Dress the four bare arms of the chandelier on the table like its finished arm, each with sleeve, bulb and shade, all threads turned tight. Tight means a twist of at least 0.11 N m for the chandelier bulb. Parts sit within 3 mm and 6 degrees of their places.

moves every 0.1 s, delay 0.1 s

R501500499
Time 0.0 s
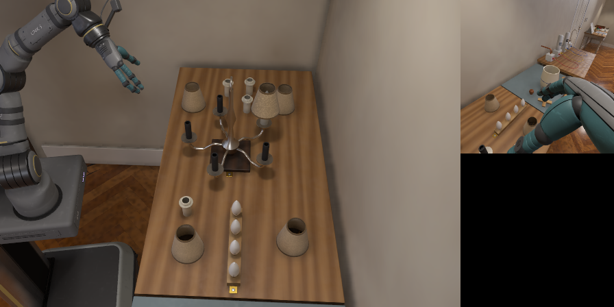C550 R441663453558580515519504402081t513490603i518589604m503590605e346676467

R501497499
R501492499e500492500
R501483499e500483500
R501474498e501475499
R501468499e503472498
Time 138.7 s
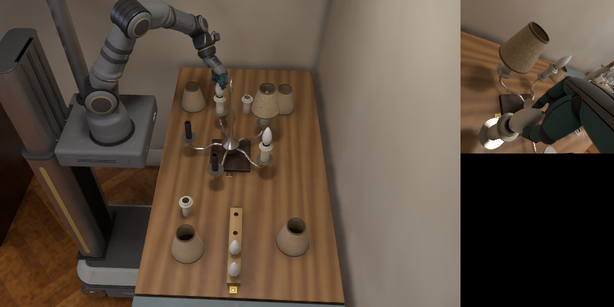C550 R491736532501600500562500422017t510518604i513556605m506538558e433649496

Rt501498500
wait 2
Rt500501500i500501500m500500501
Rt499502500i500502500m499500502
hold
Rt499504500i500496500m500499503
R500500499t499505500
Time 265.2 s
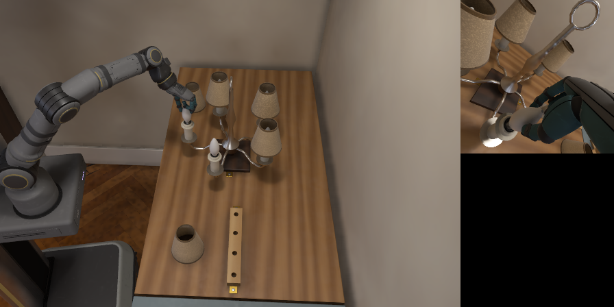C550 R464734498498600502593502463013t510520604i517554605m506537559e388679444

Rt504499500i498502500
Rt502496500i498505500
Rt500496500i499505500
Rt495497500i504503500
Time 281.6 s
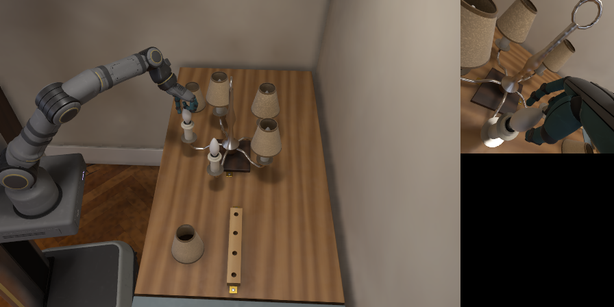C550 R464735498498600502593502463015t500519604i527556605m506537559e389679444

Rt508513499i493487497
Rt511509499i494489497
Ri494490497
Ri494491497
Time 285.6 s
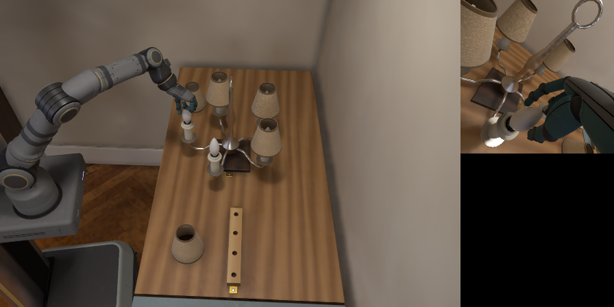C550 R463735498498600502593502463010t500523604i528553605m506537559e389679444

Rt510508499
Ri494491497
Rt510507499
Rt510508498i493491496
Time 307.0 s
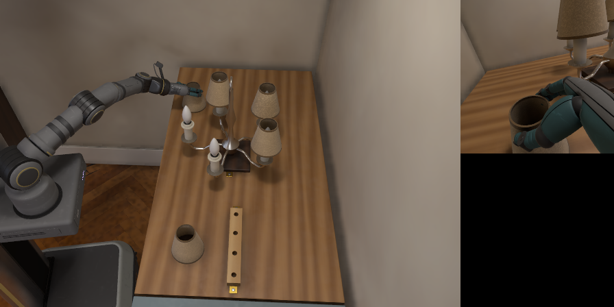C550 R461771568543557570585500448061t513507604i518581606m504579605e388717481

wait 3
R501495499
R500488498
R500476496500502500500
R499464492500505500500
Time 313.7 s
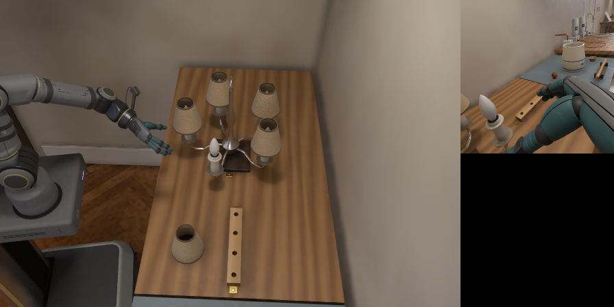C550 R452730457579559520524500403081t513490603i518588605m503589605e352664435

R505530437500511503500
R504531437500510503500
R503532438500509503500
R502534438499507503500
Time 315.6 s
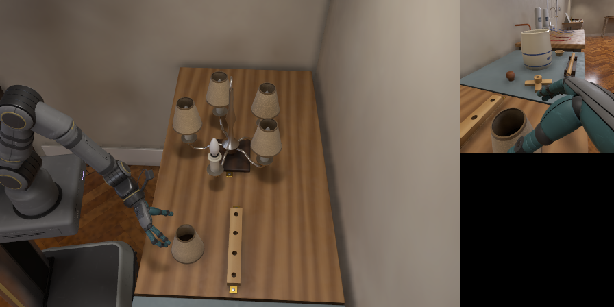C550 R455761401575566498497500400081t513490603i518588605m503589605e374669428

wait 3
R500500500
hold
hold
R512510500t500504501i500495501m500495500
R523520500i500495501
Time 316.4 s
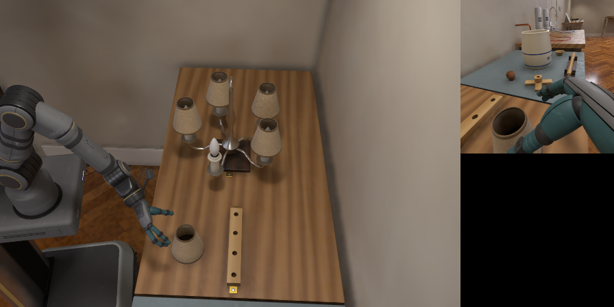C550 R455761401575566498497500400081t513490603i518588605m503589605e374669428

R530526500t500504501i500496500m500495500
R528524499t500506500i500500499m500495500
R520517499t500506500m500495500
R512510499i500504498m500495500
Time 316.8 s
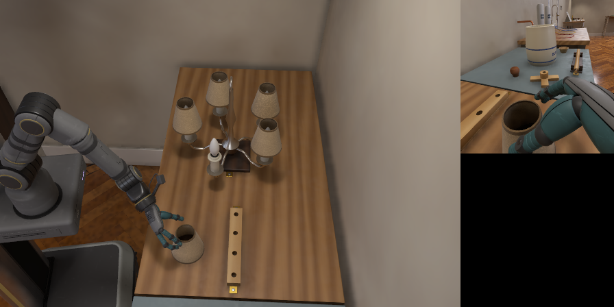C550 R463768401575566498497500400074t513495605i517580607m504584605e384674428

Rt500505500i500508498m500495500
R502501500t500505500m500495500
Rt500505500m500495500
Rt500502500m500499500
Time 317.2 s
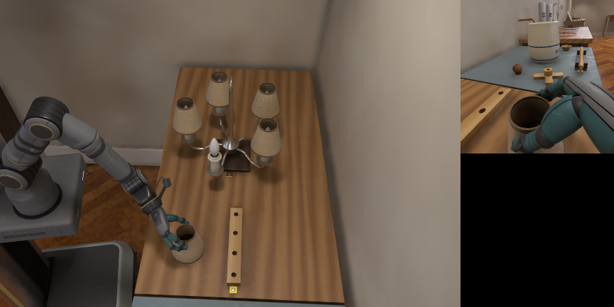C550 R466771401575566498497500400067t513501604i517584606m504578605e387676427

Rt500504500i500498500m500499500
Rt500508501i500495502m500497500
Rt500509500
Rt500509500i500496501m500495500
Rt500507500m500494500
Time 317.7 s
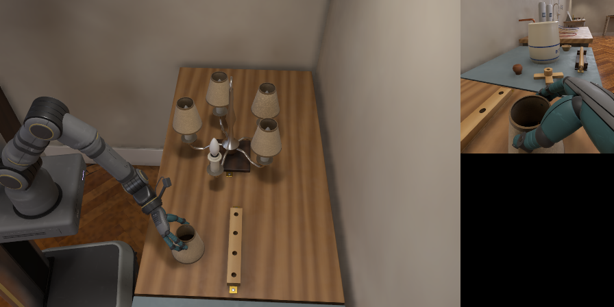C550 R466771401575566498497500400064t513505605i517582606m504579605e387677427

hold
Ri500499500m500493500
R500499500
R500495500
R501488500
R502475504
R504463508500501500500
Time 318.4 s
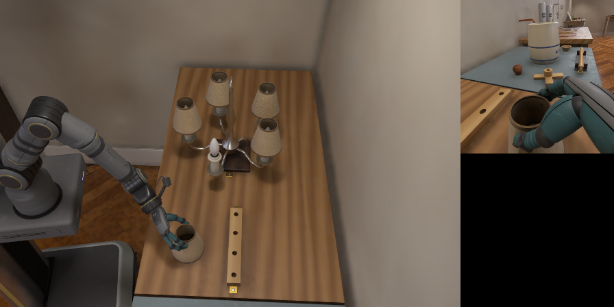C550 R466769401575566498497500400062t513505605i517580607m503578605e386676427

R507451516
R510443521500502500500
R511438526500502500500
R511437528500502500500
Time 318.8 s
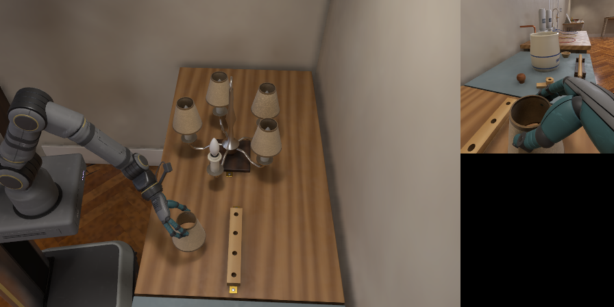C550 R468755405575566497496500400062t513505605i517580607m503578605e378670430

R512437530t498507500
R512438531500501500500
R513440533500501500500
R513441536
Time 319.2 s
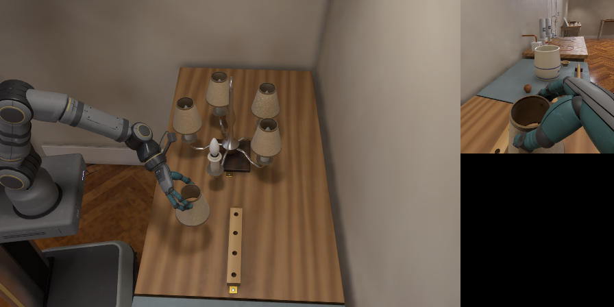C550 R472736414575566496494500400062t513505605i517580607m503578605e369667432

R514444539500501500500
R515447543
R516452547
R517458551500499500500
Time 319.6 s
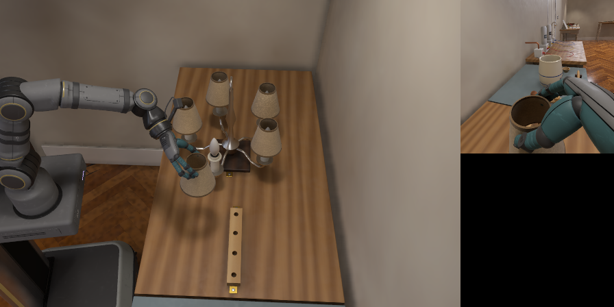C550 R476717426575566495493500400062t512505605i517580607m503579605e369667434

R518468557500498499500
R518479560500498499500
R517493557500497499500
R515503549
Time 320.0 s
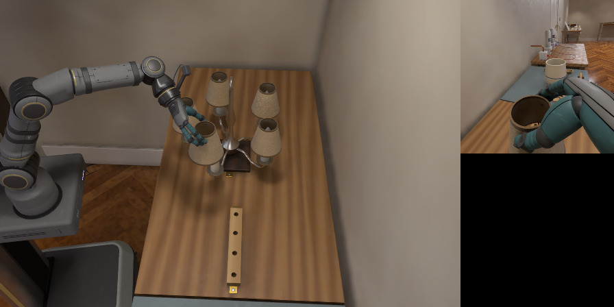C550 R482703444575566495494500400062t512505605i517580607m503579605e378671439

R511508536500498500500t501507500
R507509523500498500500
R504506511
hold
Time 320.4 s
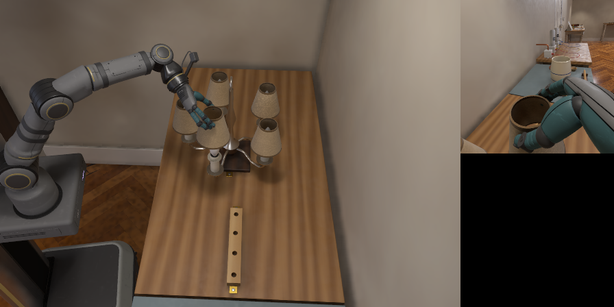C550 R486704460575566497496500400062t512505605i517580607m503579605e385677445

hold
hold
hold
hold
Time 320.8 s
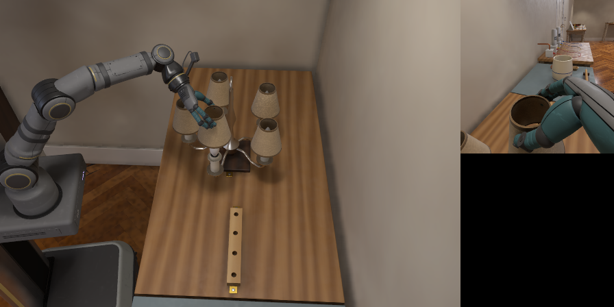C550 R487705462575566498497500400062t513505605i517580607m503579605e386677445

R500499498
hold
R500499498
hold
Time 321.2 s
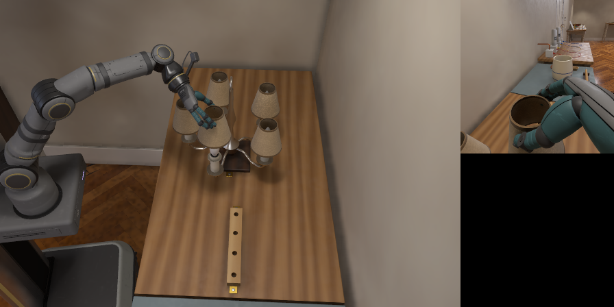C550 R487705462575566498497500400062t513505605i517580607m503579605e386677445

hold
R500505500500500499500
R499512501499500499500
R499521501
R499526501
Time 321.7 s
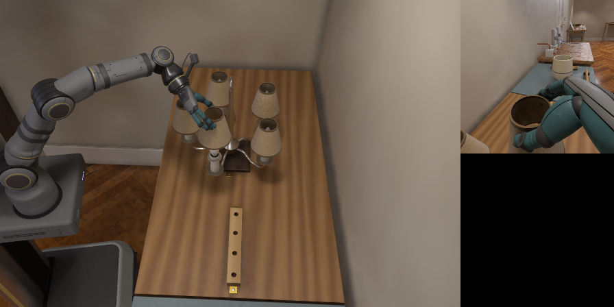C550 R487707462576565497497499400062t513505605i517580607m503579605e385677445

R500532500
R500536499
R500537499
R500534499
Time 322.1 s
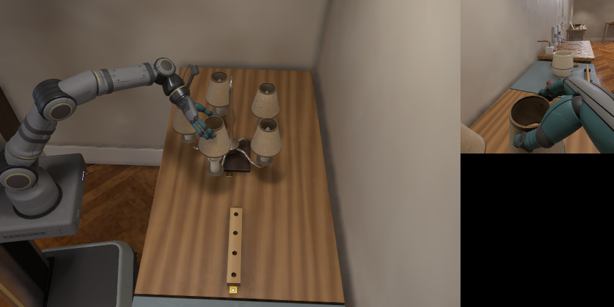C550 R487718462576565497497499400062t513505605i517580607m503579605e386678446

R500528500
R500522499t499507500
R500516499
R500511499
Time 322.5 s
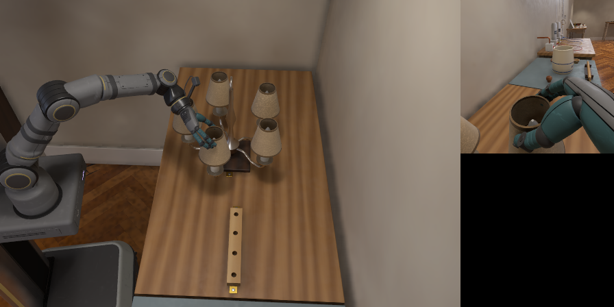C550 R487727462576565497497499400062t513505605i517580607m503579605e388679446

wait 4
Rt499503500m500496500
R500500499t499500500m499500500
Rt500499500i500501500m500501500
R499499499t500498500i500502500m500502500
R496497500t500498500i500503500m500502500
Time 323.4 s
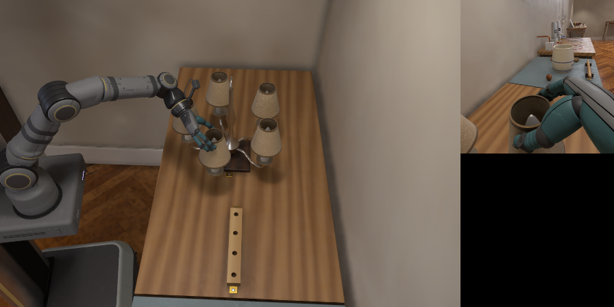C550 R487729462576565497497499400063t513504605i517580607m503580605e389680446

R493493500t500497500i500503499m500503500
R484486500t500488499i500504499m500508500
R476478500t500487499i500505499m500508500
R466468500i500506498
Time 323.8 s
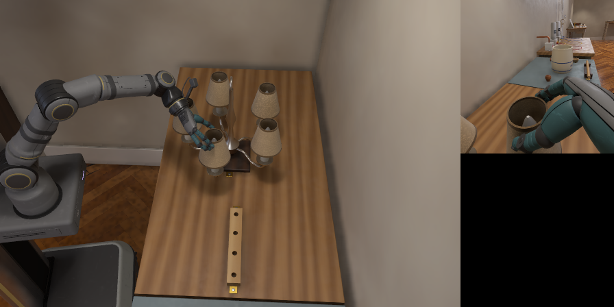C550 R484728462576565497497499400071t513500605i517582606m503583606e387678446

R460463501i500505499
R459463500
R464467500
R474476500
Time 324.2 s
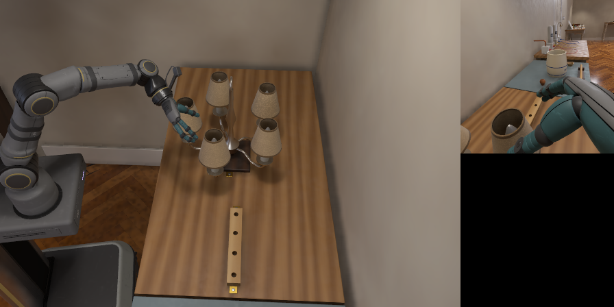C550 R472716463576565498497499400081t513490603i517587605m503589605e376671443

R483484500
R491492499
R496496499
hold
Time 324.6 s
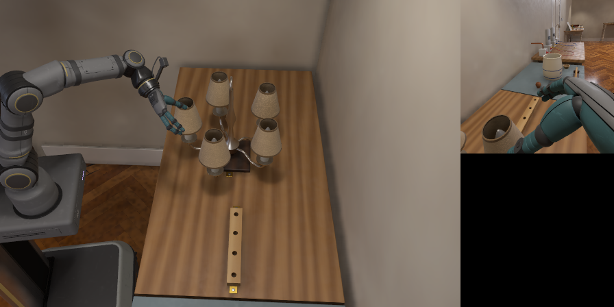C550 R465710463576565497497499400081t513489603i517589604m503589605e369668441

hold
hold
hold
hold
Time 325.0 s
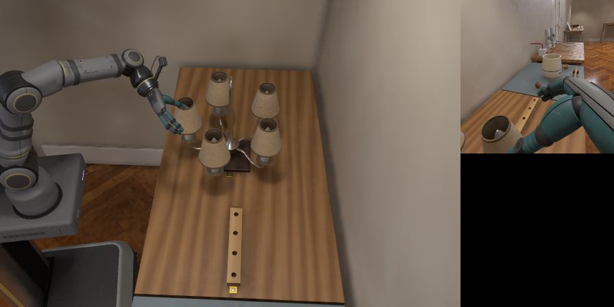C550 R464709463576565497497499400081t513489603i517589604m503589605e369667441

hold
hold
hold
hold
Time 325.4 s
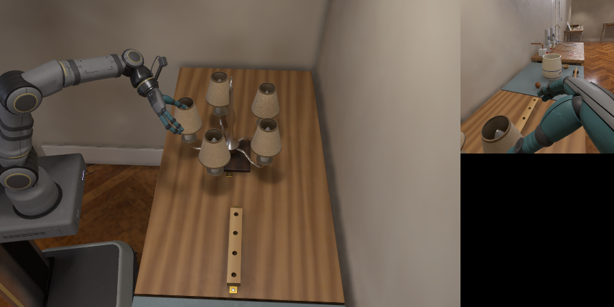C550 R464709463576565497497499400081t513489603i517589604m503589605e369667441

hold
hold
hold
hold
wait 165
done
